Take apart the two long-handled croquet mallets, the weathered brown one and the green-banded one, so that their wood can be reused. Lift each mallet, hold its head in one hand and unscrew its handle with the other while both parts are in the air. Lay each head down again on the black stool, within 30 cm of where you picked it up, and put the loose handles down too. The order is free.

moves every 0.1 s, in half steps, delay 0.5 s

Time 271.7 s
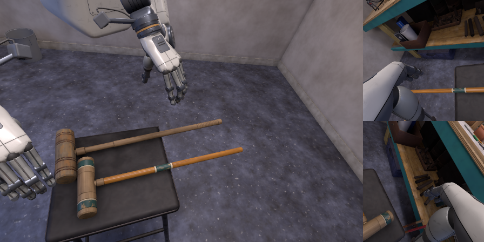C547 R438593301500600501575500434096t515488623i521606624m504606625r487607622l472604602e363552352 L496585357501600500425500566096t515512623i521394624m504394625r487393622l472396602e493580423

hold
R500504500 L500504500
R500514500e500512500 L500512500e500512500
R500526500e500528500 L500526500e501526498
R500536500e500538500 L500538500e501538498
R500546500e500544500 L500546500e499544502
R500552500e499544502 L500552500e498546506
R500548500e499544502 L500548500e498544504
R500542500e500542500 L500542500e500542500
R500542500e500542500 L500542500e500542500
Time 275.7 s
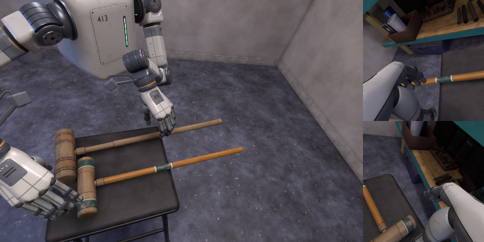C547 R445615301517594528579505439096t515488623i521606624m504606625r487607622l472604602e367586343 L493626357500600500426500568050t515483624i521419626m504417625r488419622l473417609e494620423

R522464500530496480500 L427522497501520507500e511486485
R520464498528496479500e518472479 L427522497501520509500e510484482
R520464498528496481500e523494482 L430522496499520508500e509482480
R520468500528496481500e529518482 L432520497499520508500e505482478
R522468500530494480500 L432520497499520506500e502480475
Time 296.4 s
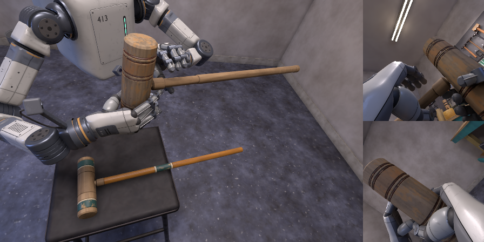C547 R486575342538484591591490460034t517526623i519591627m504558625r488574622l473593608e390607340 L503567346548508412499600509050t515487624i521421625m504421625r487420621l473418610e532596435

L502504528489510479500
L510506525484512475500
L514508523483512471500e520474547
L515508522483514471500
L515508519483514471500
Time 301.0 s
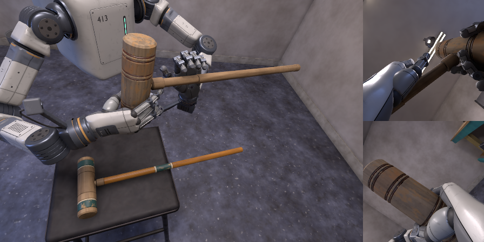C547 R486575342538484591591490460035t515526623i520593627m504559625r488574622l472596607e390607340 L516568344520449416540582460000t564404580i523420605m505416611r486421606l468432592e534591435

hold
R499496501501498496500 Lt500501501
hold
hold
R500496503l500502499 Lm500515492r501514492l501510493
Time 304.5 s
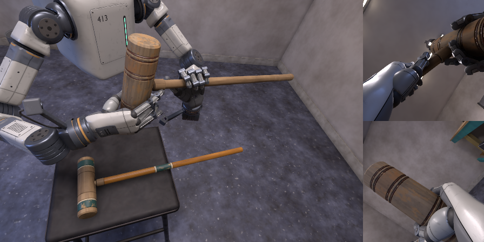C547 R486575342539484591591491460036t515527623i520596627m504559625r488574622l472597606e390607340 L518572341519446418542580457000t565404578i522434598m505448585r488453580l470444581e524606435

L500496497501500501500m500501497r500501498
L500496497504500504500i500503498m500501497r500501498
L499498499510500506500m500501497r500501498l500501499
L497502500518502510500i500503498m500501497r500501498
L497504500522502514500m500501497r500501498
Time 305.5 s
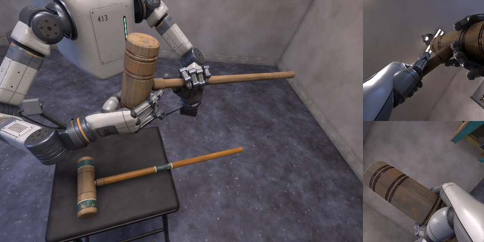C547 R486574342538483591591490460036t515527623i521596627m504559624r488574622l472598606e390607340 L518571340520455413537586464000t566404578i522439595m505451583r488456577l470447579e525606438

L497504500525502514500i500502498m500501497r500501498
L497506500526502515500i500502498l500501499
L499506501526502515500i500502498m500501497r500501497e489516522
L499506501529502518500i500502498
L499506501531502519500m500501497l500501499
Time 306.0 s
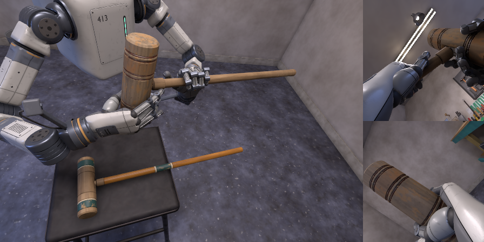C547 R486574342538483591591490460036t516527623i521596627m504559624r488574622l472598606e390607340 L517574340522480405523596485000t567404577i522441594m505453582r488457576l471448577e527607447

L497508503531502519500i500502498m500501497r500500497
L496508504531504519500i500502498m500501497
L495510506532504518500m500501497l500501499
Ri501492501m500493498l501501500 L495512506534502519500i500502497r500501497
L496512507537502522500m500501497
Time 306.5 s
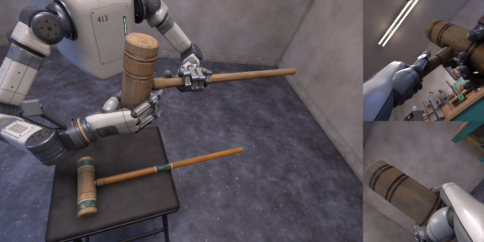C547 R486574341538483591591490460036t516527623i522596627m504559624r488574622l472598605e390607340 L516576340519507402508599508000t567405577i522443592m505454581r488459575l471449577e525609453

L496510507538504520500m500501497
Rm501492497l500503498 L495508509537504519500i500502497m500501497r500500497l500501499
L495508509537504519500m500500496
Ri501491501m501489495l499502499 L494508510538504520500m500500496
Rl499502499 L496506510538502520500i501502497m500500497r500500497
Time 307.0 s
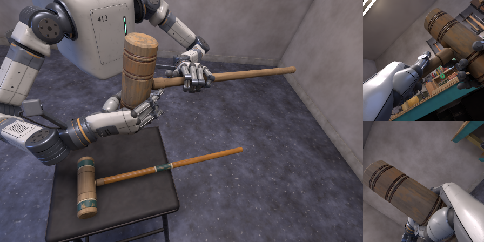C547 R486574342538483591591490460036t515527623i521596627m504559625r488574622l473599605e390607340 L514579342511536407492593535000t568405578i522445591m505456579r488460574l470450576e531601457

L495504512538502520500r500500497l500501499
L495502512537504519500m500501497e512424495
L495502512537504519500i500502497r500500497e508428494
L496502510537502519500e505434491
L494502510537502519500m500500497l500501499
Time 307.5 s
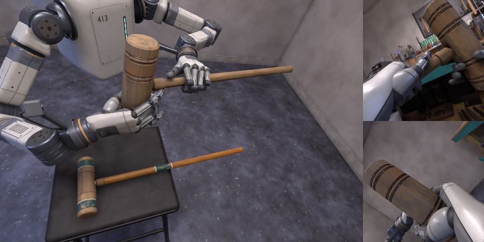C547 R486575342538483591591490461035t515528623i521596626m503559624r488574622l472602603e390607340 L512582345497563423480575563000t568405577i521446590m505457578r488461573l471451575e540582457

L494500510538504520500m500500497
L492500512537506519500m500500496
L492498512537506519500l500501499
L492496512537506519500r500500497
L492494512537506519500m500500496
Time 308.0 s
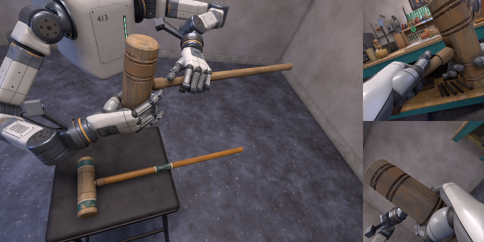C547 R486575342537483591591490461035t514528623i520595626m503559624r488574622l472603603e390607340 L511583349481582446471548583000t571406577i522447589m505458577r489461573l471452574e543565456

L494494510534506519500r500500497
L494494510534506519500r500500497
L495494512535506518500m500500496r500500497l500501499
L496490510535506518500r500500497
L496490510535506518500r500500497
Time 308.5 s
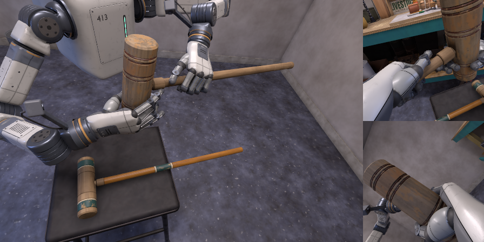C547 R486575342537483591591490461034t514528623i519593626m503559624r488574622l472603603e390607341 L508583353462589475470514594000t571406577i522447589m505459576r489462572l471453573e543554452

Rt501516496 L498490509532506518500m500500496r500500497
L498492506526504513500i500502497r500500497
L498494506519502509500r500500497l500501499
L499498504510502504500r500500497
Li500502497r500500497
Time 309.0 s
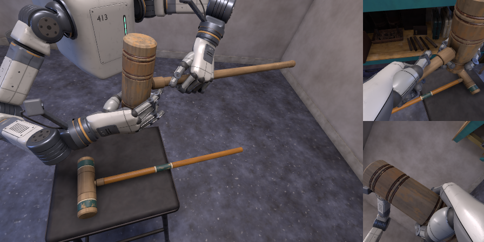C547 R486575342537483591591489461033t513528623i519591627m503559624r488574622l472603603e390607340 L506581357445583505475478594000t570406577i522447589m505460575r489463571l471454573e541552443

Lr500500497
Lr500500497
Lt496499503m500500497
Li500496504m500495509r500495509l500498504
Lt495499502i500485512m500477528r499479527l499488513
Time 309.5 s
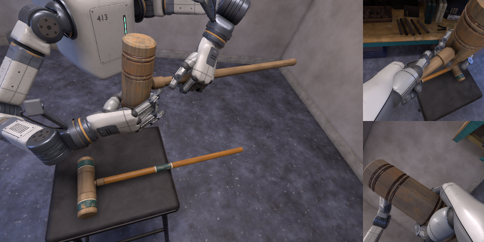C547 R486575342537483591591489461032t514528622i519590627m503559624r488574622l472603603e390607340 L506579358437575520482460590000t570405577i522449588m505460574r489464570l471455573e539551436

Lt496499503i501475514m500462534r498462533l499482516
L500500500t496500503i501474512m500463525r498468522l498481513
Lt496500502i502481507m500478509r499480510l498490506
Lt497501502i501491503m500489502r500489504l498493502
Lt497500501i500499500
Lt498500501r500496501
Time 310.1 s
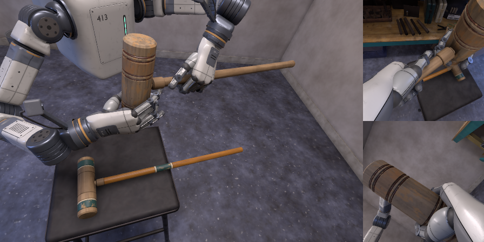C547 R486575342537483591591489461033t514528622i519591627m503559624r488574622l472603603e390607340 L506579358437575520482460590000t570405577i522445593m505455586r489459581l471452578e539551436

Lt498499501
Lt498499501
hold
hold
L500502500499500499500t500500501
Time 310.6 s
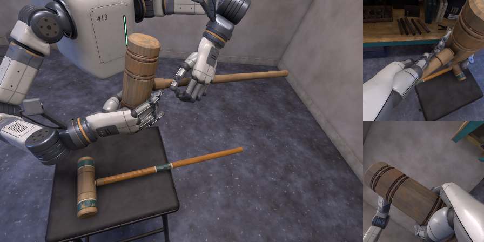C547 R486575342538484591591490461033t515528623i519593626m503559624r488574622l472603603e390606340 L506579358437575520481460590000t564405580i523418605m505417610r487423606l468432591e539550436

L501502496497500497500t500501500
L501502490493498496500t500501500e499494504
L502502486490498494500
L506500484484498491500t501500500
L507498483478496489500t501500500
L508500485474496485500
L508498488471494482500t501500499
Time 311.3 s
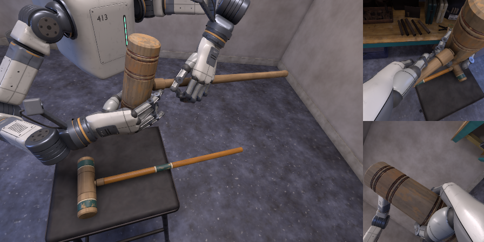C547 R486575342538484591591490461034t515528623i519593626m503559624r488574622l472603603e390606340 L506579358438576519481461590000t563404581i523419605m505416611r487422606l468431591e539550436

L507498493469494481500
L505500494468494479500
L504502493468494482500
L502502494468496482500
L504502496469496481500
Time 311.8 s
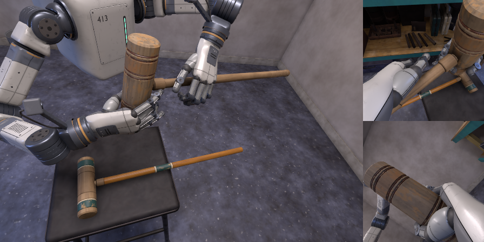C547 R486575342538484591591490460034t515528623i519593626m503559624r488574622l472603603e390607340 L508580353446584504475479595000t564404580i523419605m505416611r487422606l468431591e540550439

Rt498516496i504494501 L504502496469494481500
L502500494466494481500
L502500494466496481500
L504500496469496481500
L505498494469494481500
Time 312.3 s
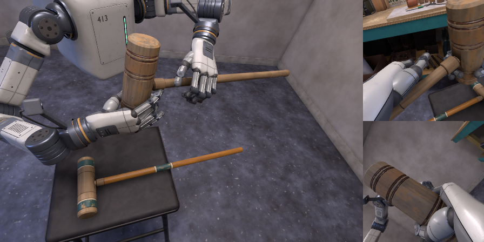C547 R486575342538484591591490460034t515528623i519593626m503559624r488574622l472603603e390607340 L510580350462589476470513594000t565404579i523419605m505416611r487422606l468431591e542552448

L505496494466494481500
L504496496466494481500
L504494496468494479500e498550506
L505494494468494479500
L504496496466496481500
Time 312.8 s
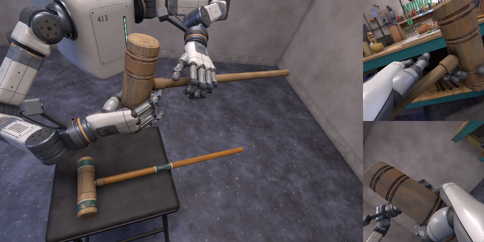C547 R486575342538484591591490460034t515528622i519593626m503559624r488574622l472603603e390607340 L511580347479583449471545584000t565404579i523419605m505416611r487422606l468431591e543558454

L502496494466496481500
L502494494468494479500
L504494496468494479500
L504494498466494481500
L501492501466494481500e468566503
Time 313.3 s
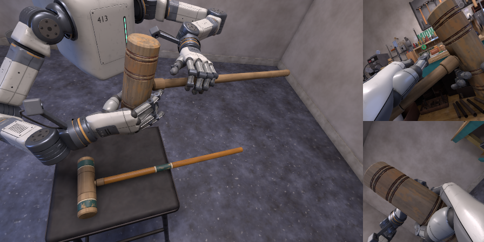C547 R486575342538484591591490460034t515528622i519593626m503559624r488574622l472603603e390607340 L513578345497566425478573565000t565404579i523419605m505416611r487422606l468431591e543573456

L499488507468494479500e465562506
L498486514468494479500e462560509
L496484523466494481500e461556514
L495482530466494481500
L495486536469494481500
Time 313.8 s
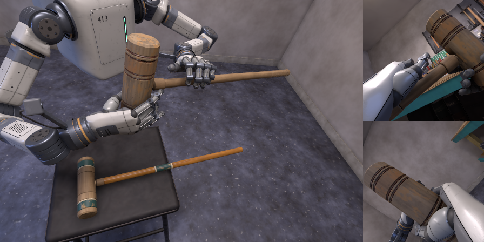C547 R486575342538484591591490460034t515528622i519593626m503559624r488574622l472603603e390607340 L514576344510540409490591539000t565404579i523419605m505416611r487422606l468431591e537592457

L497492540471494482500
L499502550471494482500
L502510555472492486500
L512518556474488496500
L521524551475484504500
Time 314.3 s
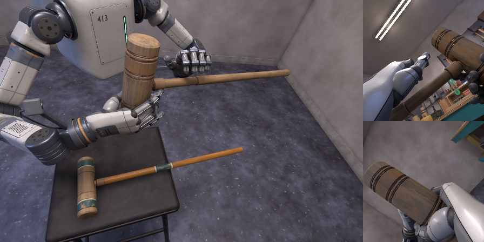C547 R486575342538484591591490460034t515528622i519593626m503559624r488574622l472603603e390607340 L514571348520509402506599510000t565404579i523419605m505416611r487422606l468431591e527607460

L531526546477480511500
Rm502491497 L538528542478476515500
L539528537480476517500
L535524533481478515500
L524518527487482512500
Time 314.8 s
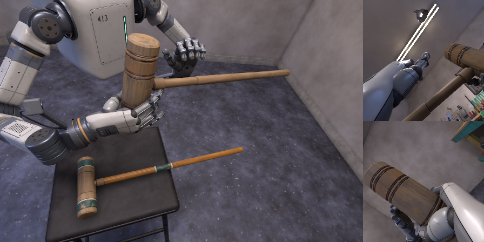C547 R486575342538484591591490460034t515528622i519593626m503559624r488574622l472603603e390607340 L515571362526481405519597486000t565404579i523419605m505416611r487422606l468431591e524608468

L517512517491488508500
L509506508
L503502503499498501500
hold
hold
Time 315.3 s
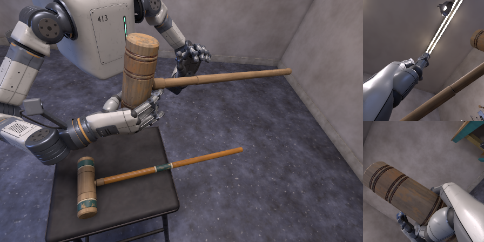C547 R486575342538484591591490460034t515528623i520593627m504559625r488574622l472603603e390607340 L525578373547468418511594469000t565404579i523419605m505416611r487422606l468431591e518614471

hold
Lt507509506i500498506m500499502
Rt499516496m500489495 Lt511537525i499490516m499495506r500496505l501499503
Lt495568540i499480518m499490510r500487511l502490511
Lt457588538i499474509m499482511r500479514l503476514
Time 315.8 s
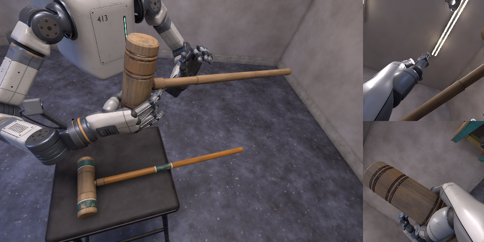C547 R486575342538484591591490460034t515528623i520593627m504559625r488574622l472603603e390607340 L527580376553466422509593465000t565404579i523419605m505416611r487422606l468431591e516615471

Rm501491497 Lt446573521i499490504m499483508r501481510l503471508
Lt457540506r501485504l503478501
Lt481520497i499502501m500496501r500493501
Lt492509498i500499500
Lt494505498i500498500l500497499
hold
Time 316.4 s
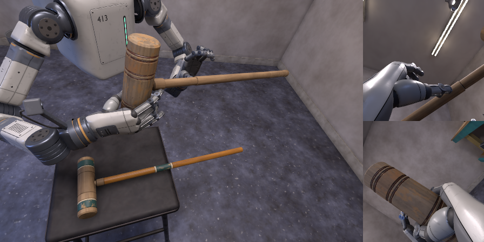C547 R486575342538484591591490460034t515528622i520594626m503559624r488574622l472603603e390607340 L527580376553466422509593465069t550482624i522394623m504400623r487404619l470413605e516615471

Lt497496501i500503501m500503500r500502500l500501500
L509498502497500497500t499485501i500512501m500513500r500512500l500510505
R500496500501500496500 L519494506495500493500t500485501i500513501l500510505
R499496499502502494500 L538490512491500486500i500512500m500513500r500511500l500511504
R499496499504502493500 L559486518486498480500i500511500m500512501r500512500l500511502
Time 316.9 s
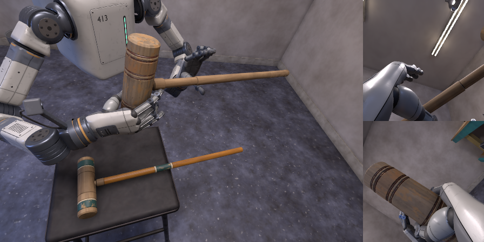C547 R486575342538484591591490460034t515528622i520594626m503559625r488574622l472603603e390607340 L527580376553466422509593465096t516513623i521394624m504393625r487393622l472396603e516615471

R499496499505502491500 L572484521482498476500t500498499i500512500m500512500r500512500l500512501
R499496499505500491500 L575482524480498474500t500498498i500512500m500512500r500512500l500505500
R499496499505500491500 L562484520485500478500t500491500i500505500m500505500r500505500l500504500
R497496500504502490500 L545490513489500485500t500490500i500504500m500505500r500505500
R497496500504502490500e514522518 L527494508492498491500t500499500m500501500r500504500
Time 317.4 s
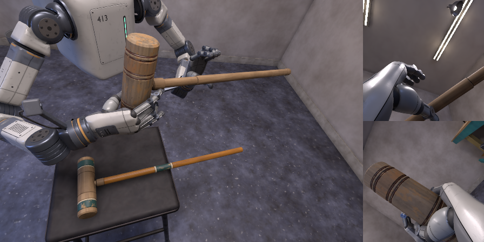C547 R485574342538483591591489460034t515528622i520594626m503559625r488574622l472603603e390607340 L533578378550458424516591461072t515496627i521410625m504408625r487407622l472410609e518613471

R500494500505502491500t500516497m501490496 L511496502t500495499i500506499m500504499l500501500
R500494500505502491500 L503498500t500494499i500506499m500504499
R499494499504502490500 Lt500491499i500505499
R499496499505500488500 Lt500499500i500498500m500499500
R499496499506500490500 Lt500500501i500496501m500498501
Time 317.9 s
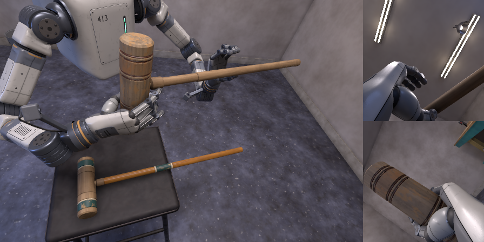C547 R485574341538477590589485458034t515528622i520594626m503559625r488574622l472603603e391610343 L549574383540439431533579449051t515488625i521422626m504422625r487420622l472420609e525608466

R497494500505502491500
R499496499502502491500
R499496499502502491500
hold
hold
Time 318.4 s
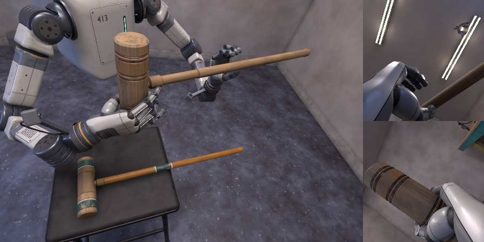C547 R485573341538471588588481456035t515527623i520594626m503559625r488574622l472603603e394614346 L550573383540438432534579448041t515482624i521427625m504425625r487423622l472421609e525608465

hold
L502496494
L506490487499500501500
L512486481
L514484478499500501500
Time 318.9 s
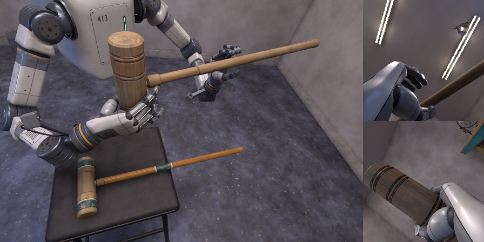C547 R484572340538468587586478454035t515527623i520594626m503559625r488574622l472603603e395616348 L550573383540438432534579449044t515483625i521424626m504423625r487423622l472421609e525608465

L513486479499500501500
L509488484499500501500
L505494491
hold
hold
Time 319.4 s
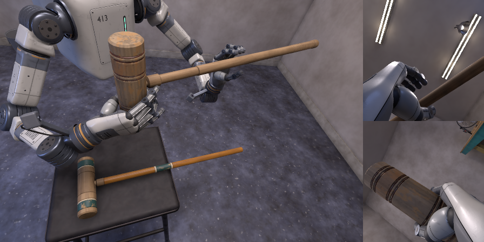C547 R484572340538468587586478454035t515527623i520594626m503559625r488574622l472603603e395616348 L552571380541438433533579448044t515483625i521424626m504423625r487423622l472421609e526608463

hold
L500500500t500494500i500505500m500505500r500505500l500504500
Rt499517496 L501498499500502500500
Lt500494500i500506500m500505500r500505500l500504500
Lt500494500i500506500m500505500r500505500l500505500
Lt500495500i500506500m500505500r500505500l500505500
Lt500495500i500506500m500505500r500505500l500505500
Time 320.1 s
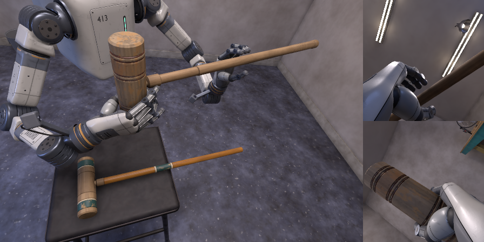C547 R484572340538468587586478454035t515527623i520594626m503559625r488574622l472603603e395616348 L553569377541438433533579447044t515483625i521424626m504423625r487423622l472421609e526608459

Lt500494500i500506500m500505500r500506500l500505500
Lt500494500i500506500m500505500r500505500l500505500
Lt500494500m500505500r500506500l500506500
Lt499494500i500500499m500505500r500506500l500506500
R500498503501498496500 Lt499494500m500505500r500506500l501506500
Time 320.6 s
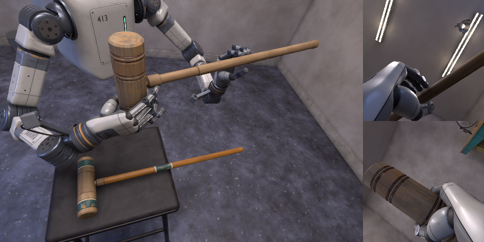C547 R484572340538468587586478454035t515527623i520594626m503559625r488574622l472603603e395616348 L553569377541438433532579447027t515474625i521433626m504431625r487431622l472428609e526607458

Lt500494500i500498500m500501500r500506500l501506500
Lt500494499r500506500l500506500
R499496501 Lt500497499m500502499r500501500l500502500
Lt501494497i500503499m500504498
hold
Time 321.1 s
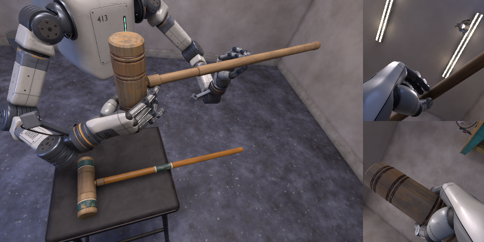C547 R485572340538468587586478454035t515527623i520594626m503559625r488574622l472603603e395616348 L553569377541438433532579447012t515466625i521439626m504438626r487440622l472436609e526607459

hold
Lt500498499i500502499m500503499
Lt500497500
Lt500497499i500502500
Lt500496499i500502500
